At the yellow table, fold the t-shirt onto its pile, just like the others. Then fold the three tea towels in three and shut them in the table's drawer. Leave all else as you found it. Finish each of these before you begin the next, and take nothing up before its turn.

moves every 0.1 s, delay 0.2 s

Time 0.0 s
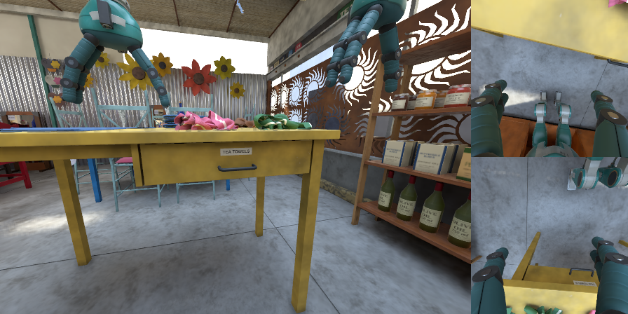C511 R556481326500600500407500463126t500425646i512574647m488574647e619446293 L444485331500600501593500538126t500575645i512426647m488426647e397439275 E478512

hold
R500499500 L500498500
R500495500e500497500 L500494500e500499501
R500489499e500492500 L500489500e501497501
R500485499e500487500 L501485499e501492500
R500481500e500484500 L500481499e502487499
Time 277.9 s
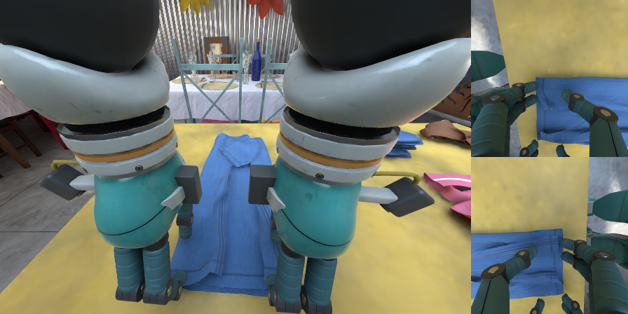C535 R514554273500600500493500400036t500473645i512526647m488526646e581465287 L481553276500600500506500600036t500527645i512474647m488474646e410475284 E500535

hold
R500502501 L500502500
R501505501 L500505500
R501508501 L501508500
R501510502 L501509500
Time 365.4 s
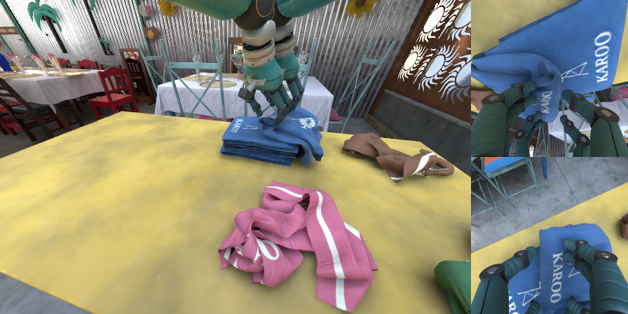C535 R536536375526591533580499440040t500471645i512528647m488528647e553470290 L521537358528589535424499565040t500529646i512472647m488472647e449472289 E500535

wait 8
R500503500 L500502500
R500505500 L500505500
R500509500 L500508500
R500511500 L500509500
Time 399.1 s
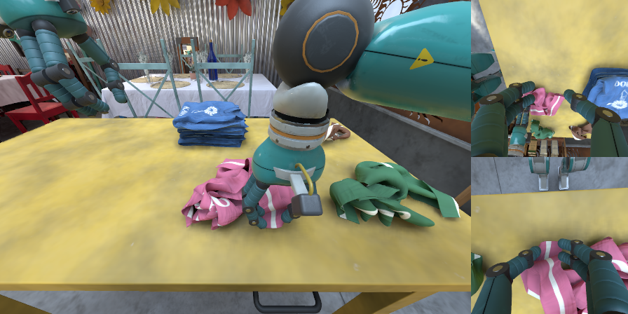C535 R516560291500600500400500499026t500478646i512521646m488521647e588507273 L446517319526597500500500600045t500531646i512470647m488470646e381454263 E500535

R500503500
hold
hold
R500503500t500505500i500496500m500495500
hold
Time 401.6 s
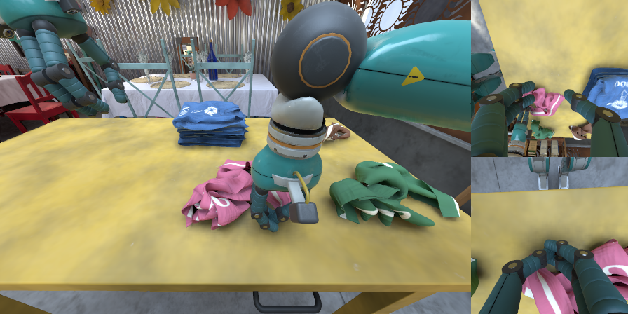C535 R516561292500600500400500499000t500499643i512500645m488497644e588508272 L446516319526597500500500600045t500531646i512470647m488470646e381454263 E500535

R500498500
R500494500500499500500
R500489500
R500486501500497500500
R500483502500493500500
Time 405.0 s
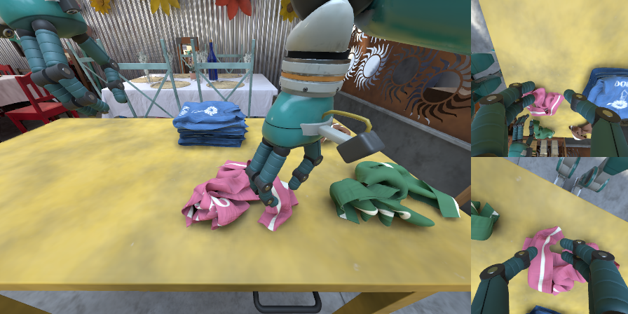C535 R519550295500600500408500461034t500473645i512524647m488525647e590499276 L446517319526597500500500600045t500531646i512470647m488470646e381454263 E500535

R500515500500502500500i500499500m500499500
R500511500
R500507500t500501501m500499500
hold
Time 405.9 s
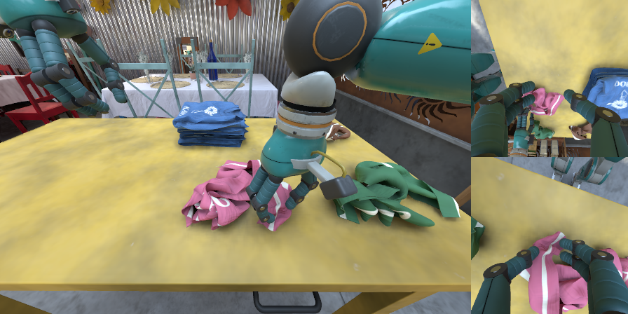C535 R519557295500600500406500466031t500475646i512523647m488524647e590503274 L446517319526597500500500600045t500531646i512470647m488470646e381454263 E500535

R500508500
R500509500
R500508500
R500506500
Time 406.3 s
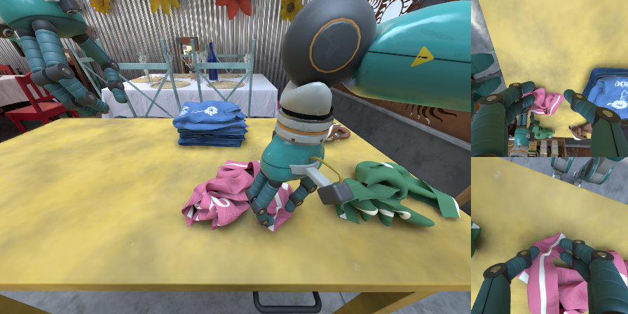C535 R519561295500600500406500466031t500475646i512523647m488524647e590504273 L446517319526597500500500600045t500531646i512470647m488470646e381454263 E500535

hold
hold
hold
Rm500499500
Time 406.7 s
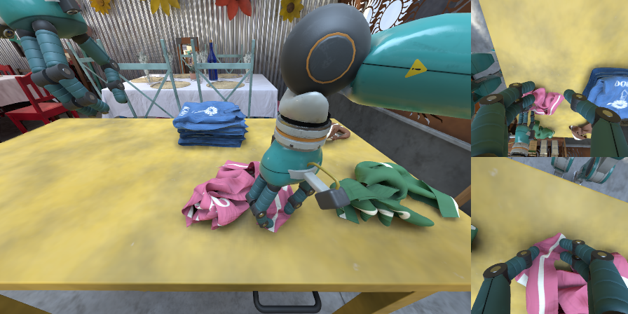C535 R519561295500600501406501466031t500475646i512523647m488524647e590505273 L446517319526597500500500600045t500531646i512470647m488470646e381454263 E500535

R500503500t500504500i500496500m500495500
R500504500t500505500i500495500m500494500
Rt500505500i500495500
Rt500505500i500495500m500494500
Rt500505500i500495500m500495500
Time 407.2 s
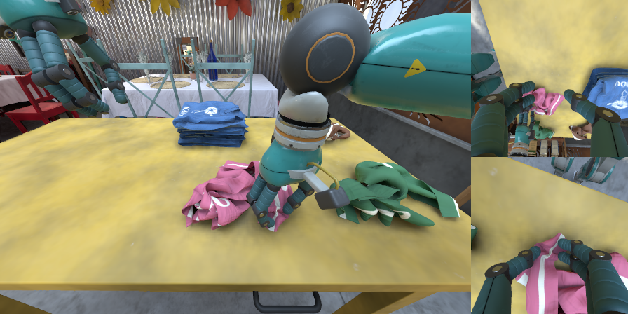C535 R519561295500600501406501466022t500479645i512519646m488519647e590505273 L446517319526597500500500600045t500531646i512470647m488470646e381454264 E500535

Rt500505500m500495500
Rt500505500i500496500m500495500
Rt500505500i500496500m500495500
Rt500505500i500496500m500495500
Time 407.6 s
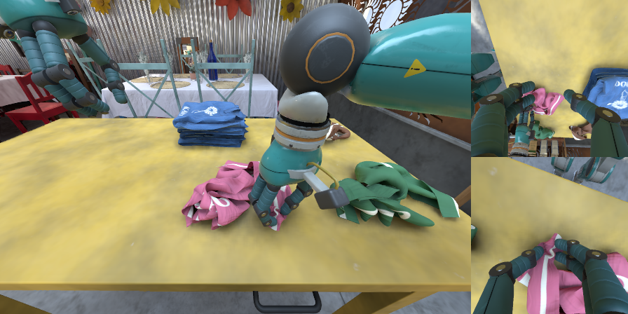C535 R519561295500600501406500466013t500484645i512515646m488514647e590505273 L446517319526597500500500600045t500531646i512470647m488470646e381454264 E500535

Rt500499500i500495500m500494500
Rt500499500i500495500m500494500
Ri500495500m500494500
Ri500495500m500494500
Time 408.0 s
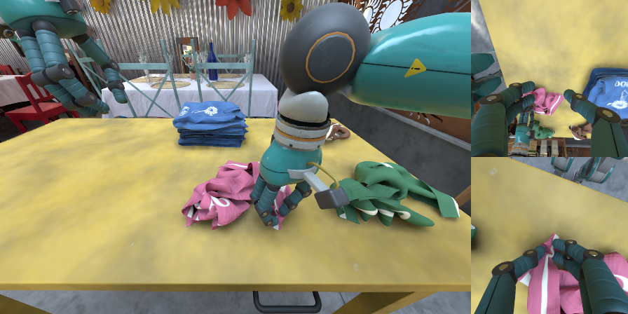C535 R518561295500600501406500465008t500484646i512511647m488508647e590505273 L446517319526597500500500600045t500531646i512470647m488470646e381454264 E500535

Ri500494500m500494500
R502505500i500494500m500493499
Ri500494500m500499499
Ri500494500
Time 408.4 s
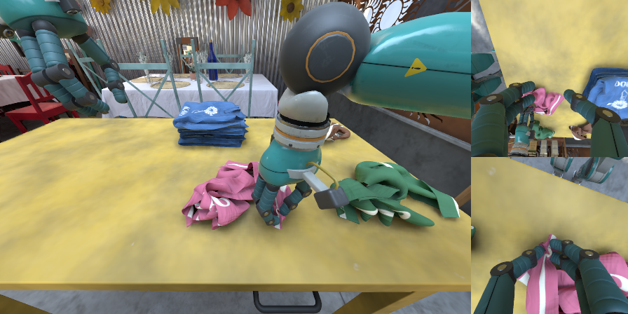C535 R518561295500600501406500465004t500483646i512506647m488504647e590505273 L446517319526597500500500600045t500531646i512470647m488470646e381454264 E500535

Rt500506498i500496498m500494498
Rt500515493i500490494m500486494
Rt500524489i500485491m500480490
Rt500524487i500484490m500480489
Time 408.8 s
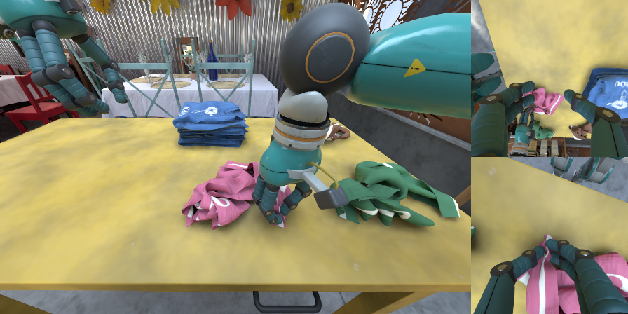C535 R519561295500600501406500466000t500485645i512502646m488502646e590505273 L446517319526597500500500600045t500531646i512470647m488470646e381454264 E500535

Rt500523488
R501503500i500485491
R501500500
R501497500499499500500
R500492500499498500500
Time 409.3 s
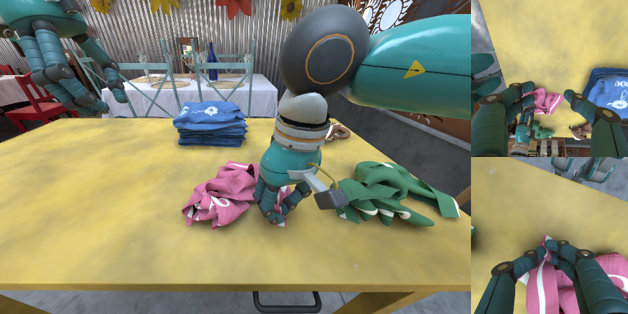C535 R519561295500600501406500466000t500487644i512501645m488501646e590505273 L446517319526597500500500600045t500531646i512470647m488470646e381454263 E500535

R500488500500498500500m500482490
R499484501500495500500
R499482501500492500500
R498482502500489500500
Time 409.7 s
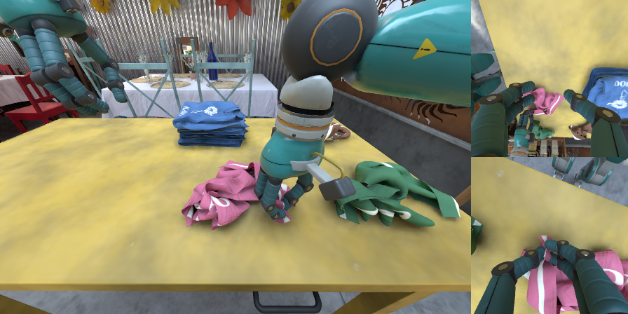C535 R518555295500600500408500460000t500488644i512501645m488501646e590502274 L446516319526597500500500600045t500531646i512470647m488470646e381454263 E500535

R498483503500487500500
R498484504500486500500
R497485504500486500500
R497486505500486500500
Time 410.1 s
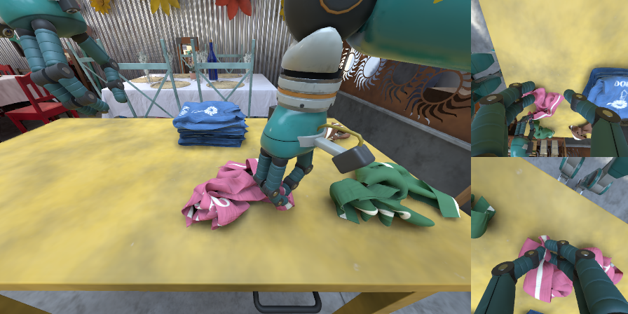C535 R518548297500600500418500443000t500488644i512501645m488501646e590497277 L446516319526597500500500600045t500531646i512470647m488470646e381454263 E500535

R497487506500486500500
R496488508500487500500
R496489508500487500500
R496491507500488500500
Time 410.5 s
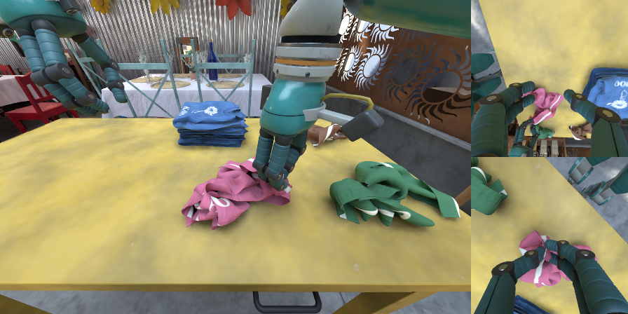C535 R516542299500600500430500429000t500488644i512501645m488501646e588493280 L446516319526597500500500600045t500531646i512470647m488470646e381454263 E500535

R496494506500490500500
R497496504500493500500
R498498503500495500500
R499499502
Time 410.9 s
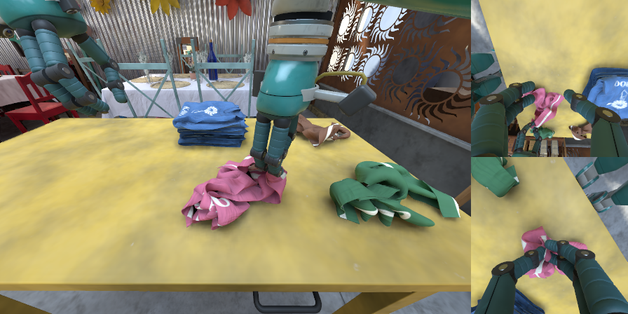C535 R515539302500600500441500419000t500488644i512501645m488501646e586490281 L446517319526597500500500600045t500531646i512470647m488470646e381454263 E500535

hold
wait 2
R500495501501498500500 L500500500500500499500
R499489503502496501500 L500499500500500498500
R498483505503495501500 L501498499500500497500
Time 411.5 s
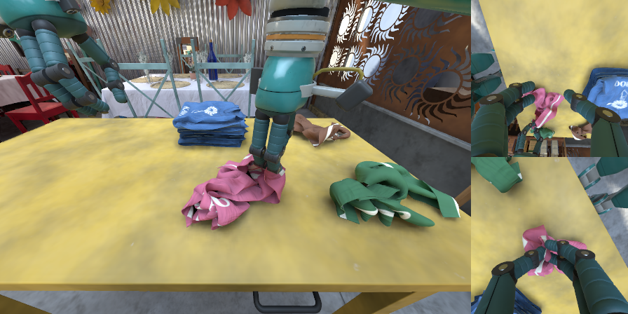C535 R514538303500600500444500417000t500488644i512501645m488501646e586489282 L446517319526597500500500600045t500531646i512470647m488470646e381454263 E500535

R498478506503493502500 L501498499500500496500
R498471507504490502500 L501498499500500495500
R498466509505488503500 L501497499500500494500
R497463509505488503500 L501496499500500494500
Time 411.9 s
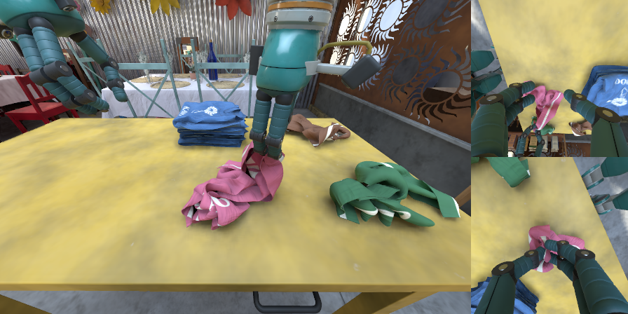C535 R514531305497600504451502413000t500488644i512501645m488501646e586484283 L446516318531595500500500600045t500531646i512470647m488470646e379454262 E500535

R497462508505488503500 L502496499500500494500
R497462508505487503500 L502496499500500493500
R498463508506487503500 L501496499500500493500
R498463507506487503500 L501496499500500494500
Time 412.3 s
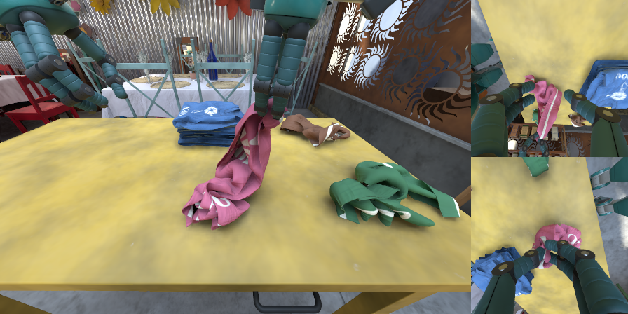C535 R512512309491599511470508405000t500488644i512501645m488501646e587475284 L447514318541591500500500600045t500531646i512470647m488470646e377455259 E500535

R498462505505488503500 L501496499500500494500
R498461504506490503500 L502496499500500493500
R498462504506491503500 L501496499500500492500
R499462503507493504500 L500495499500500491500
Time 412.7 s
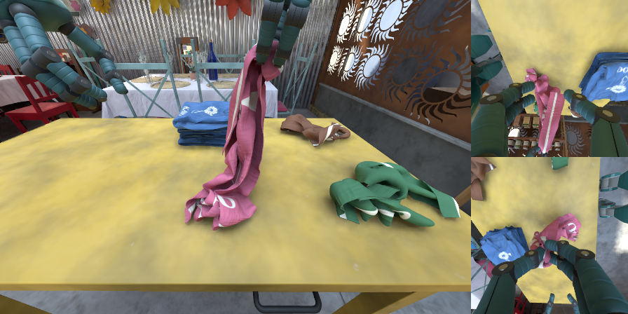C535 R511496312484597518487515402000t500488644i512501645m488501646e588467284 L448512317549587500500500600045t500531646i512470647m488470646e375457257 E500535

R499462503508495505500 L501495500500500491500
R499462503508496505500 L501495500500500491500
R499462503508496505500 L501495499500500491500
R499462502508496505500 L501495499500499490500
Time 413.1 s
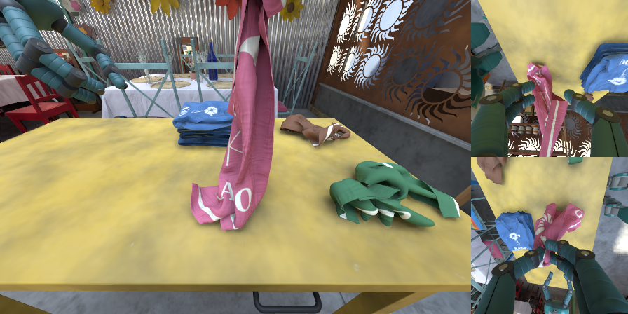C535 R510479314475593526494526404000t500488644i512501645m488501646e589459284 L449509317560580500500500600045t500531646i512470647m488470646e373458254 E500535

R499462502508496504500 L501495499500499490500
R499462502507496504500 L500495499500500491500
R499462502508496505500 L501495500500500491500
R499463501508496505500 L501495500500500490500
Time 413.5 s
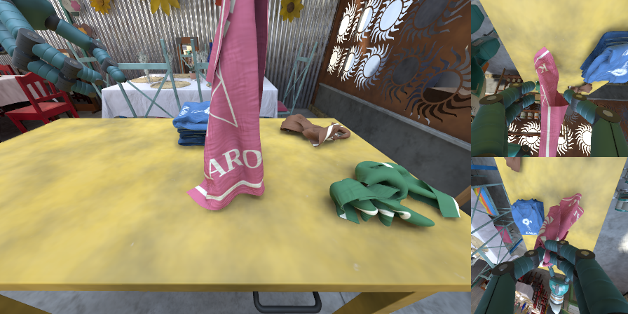C535 R510464315468588534498535407000t500488644i512501645m488501646e590452282 L449507317570571501499500600045t500531646i512470647m488470646e371461252 E500535

R500462501508496505500 L501494499500500490500
R499462501508496505500 L501494499500500491500
R499464501507496504500 L501495499500500491500
R500468500506496504500 L500495499500500492500
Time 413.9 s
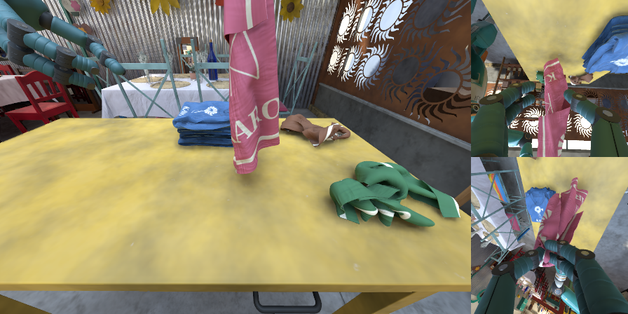C535 R509446316459580543500547412000t500488644i512501645m488501646e590446281 L450504316580560501499500600045t500531646i512470647m488470646e370464250 E500535

R500474500506497503500 L500496500500500494500
R500480500505498502500 L500497500500500495500
R500486500503499502500 L501498500
R500493500 L500499500500500498500
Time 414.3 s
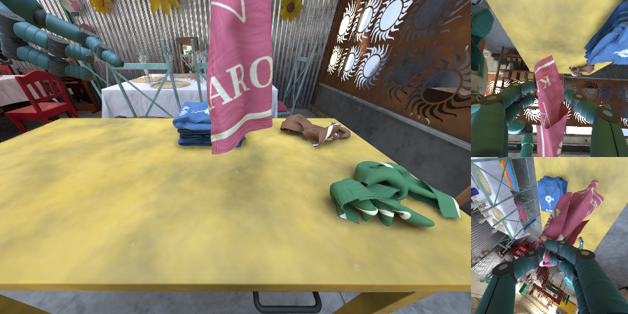C535 R509433316453575547502555416000t500488644i512501645m488500646e590441280 L450502316586551501500500600045t500531646i512470647m488470646e369466248 E500535

hold
hold
hold
hold
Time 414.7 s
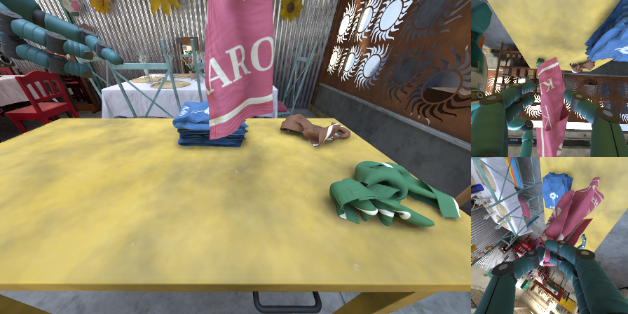C535 R509432316452574548502555417000t500488644i512501645m488500646e590440280 L450502316587550501499500600045t500531646i512470647m488470646e369466248 E500535

hold
hold
hold
hold
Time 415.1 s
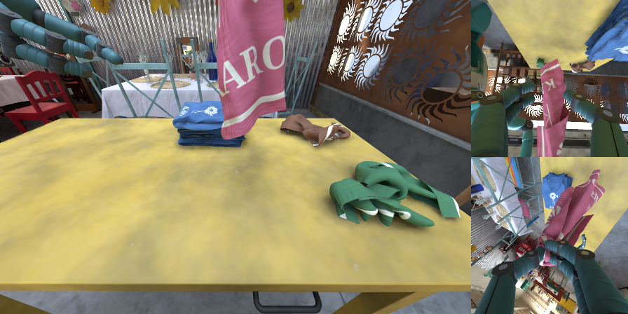C535 R509432316452574548502555417000t500488644i512501645m488500646e590440280 L450502316587550501500500600045t500531646i512470647m488470646e369466248 E500535

E500488
E500462
E500432
E500414
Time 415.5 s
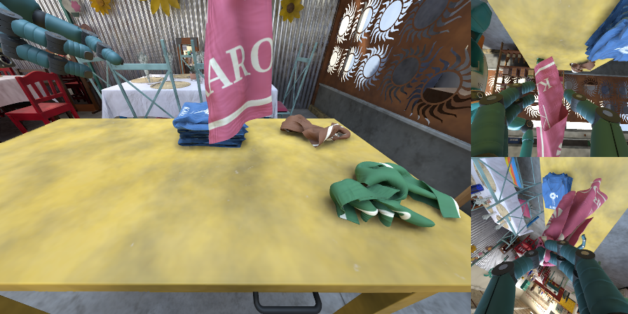C533 R509432316452574548502555417000t500488644i512501645m488500646e590441279 L450502316587550501500500600045t500531646i512470647m488470646e369467248 E500534

E500417
E500441
hold
hold
